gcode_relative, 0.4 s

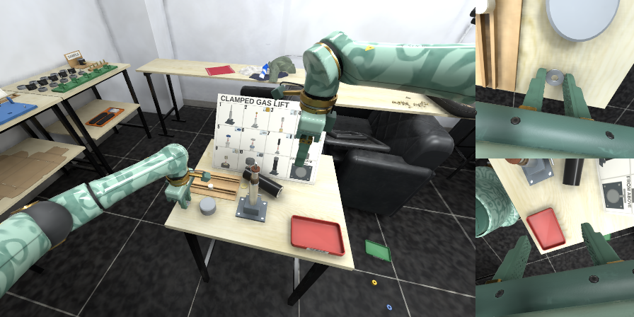R 540 -85 1051, 0 0 -100, 98 -20 0, 70. L 513 259 792, -1 1 -100, -100 5 1, 24. Base. Head 9 43. Camera 155 14 1363, 73 12 -68, 16 -99 0

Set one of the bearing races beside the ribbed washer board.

T1 G91 G1 X-0.1 Y-1.2 Z0.9
T2 G91 G1 X0.6 Y-0.1 Z0.4 A-0.1 B-0.1 C0.0 S37.1
